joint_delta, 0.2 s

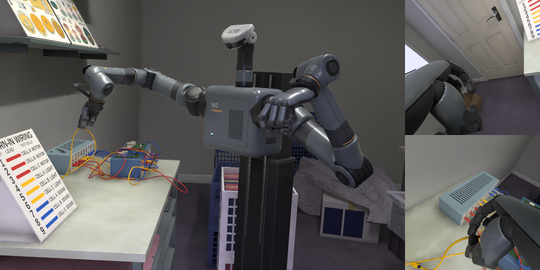R joints 54 103 -47 106 -110 104 -41, 478 -476 1042, 33 -9 -94, -45 -89 -7, 0, tips 17 38 108, 24 51 110, 6 45 63, -14 43 56. L joints -7 56 56 136 81 -99 13, 392 440 1146, 20 -2 -98, -97 11 -20, 10, tips 18 -28 107, 26 -65 109, 6 -44 75, -13 -40 67. Torso joints 619. Base. Camera 1235 1110 1307, -66 -74 -16, -75 66 4

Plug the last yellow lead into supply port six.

R504494503507507525519500t501507497i499493495m500500500r500500500 L500500499500500501501501t500500499i500499500m500500500r500499500 B500500500
